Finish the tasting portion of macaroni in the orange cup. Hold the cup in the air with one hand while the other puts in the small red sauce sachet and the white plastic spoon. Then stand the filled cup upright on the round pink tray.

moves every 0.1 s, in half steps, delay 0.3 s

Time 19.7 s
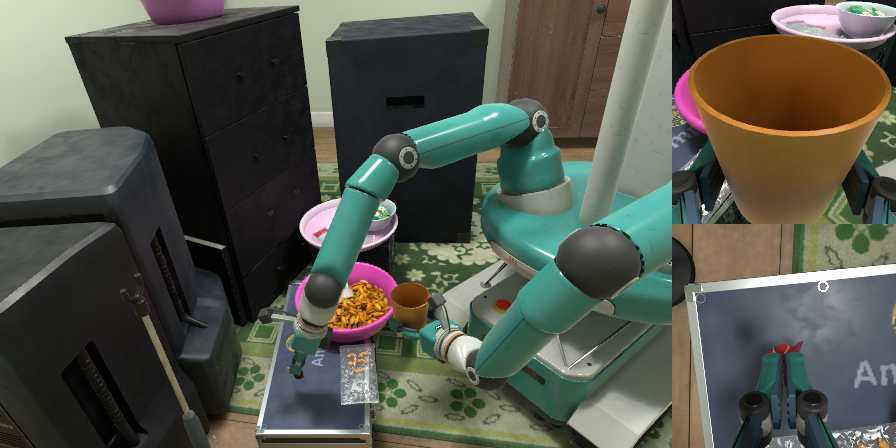C532 R462687408464593504511500599002e522588445 L525673426454525585588500548071e576593362

hold
hold
hold
hold
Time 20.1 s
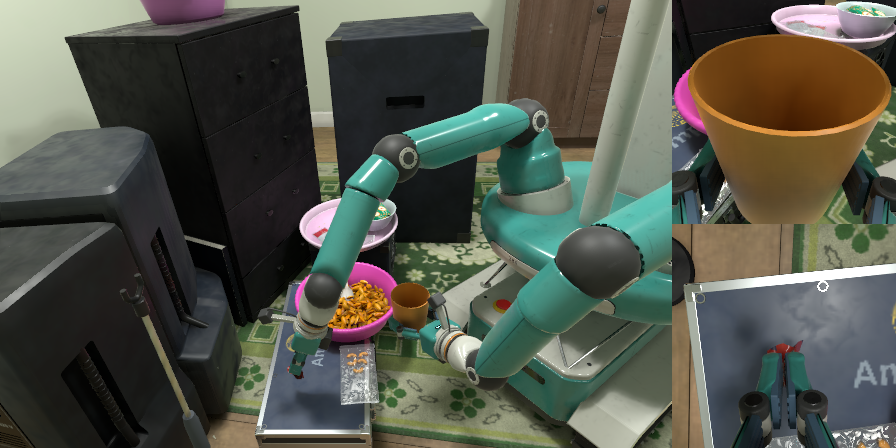C532 R462687408465593504512500599002e522588445 L525673426454525585588500548071e576593362

hold
hold
hold
hold
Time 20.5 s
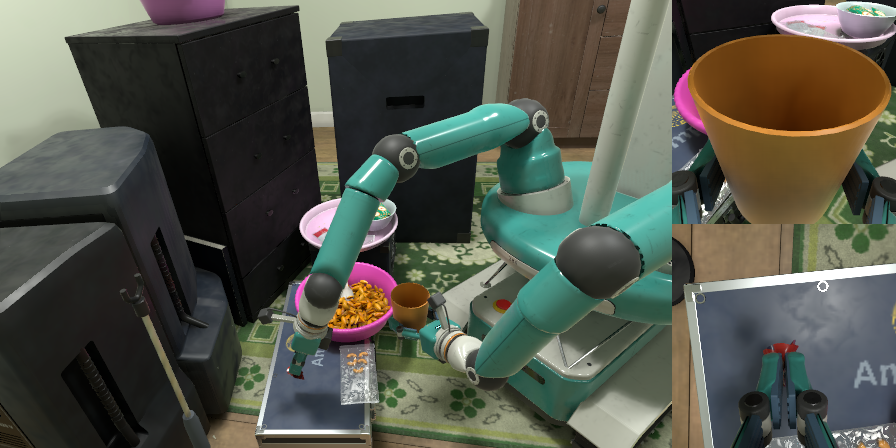C532 R462687408465593504512500599002e522588445 L525673426454525585588500548071e576593362

hold
hold
hold
hold
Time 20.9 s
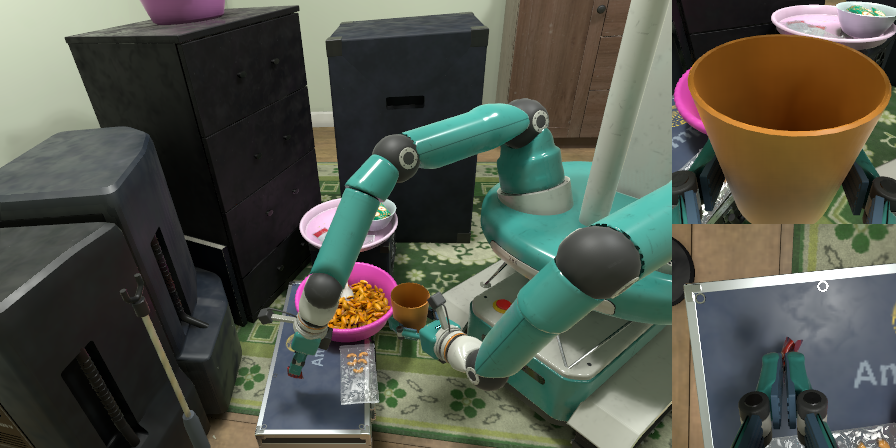C532 R462687408465593504512500599002e522588445 L525673426454525585588500548071e576593362

hold
hold
hold
hold
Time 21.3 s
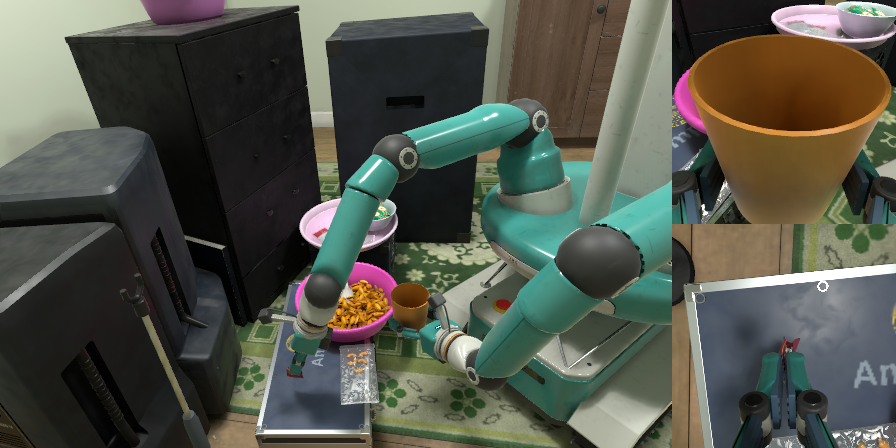C532 R462687408465593504512500599002e522588445 L525673426454525585588500548071e576593362

hold
hold
hold
hold
